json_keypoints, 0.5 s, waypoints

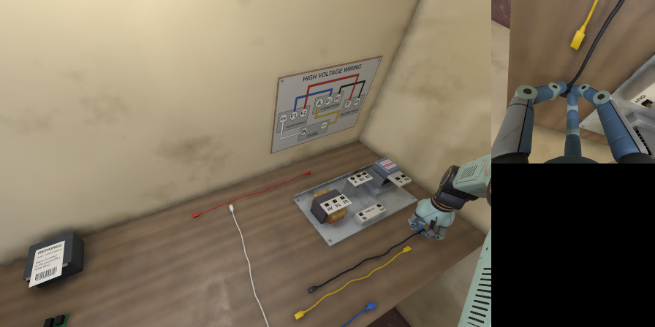R 484 -352 50, 5 -10 -99, 90 43 0, 4, tips 0 -20 145, 3 2 146, -5 2 147. Base. Head 3 44. Camera 54 214 744, 72 4 -70, 5 -100 0
{"arm": {"points": [477.6, -339.7, 169.2, 473.0, -356.6, 49.9, 494.5, -346.4, 50.0], "thumb": [0.0, -19.8, 144.6], "index": [3.5, 2.1, 145.9], "middle": [-5.4, 2.0, 147.1]}, "base": [0.0, 0.0, 0.000], "head": [0.053, 0.769]}

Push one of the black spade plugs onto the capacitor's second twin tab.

{"arm": {"points": [479.7, -341.2, 188.2, 453.2, -364.0, 67.7, 520.3, -335.0, 69.6], "thumb": [0.0, 15.7, 119.9], "index": [-37.5, -22.3, 92.9], "middle": [38.2, -21.8, 90.7]}, "head": [0.055, 0.771]}
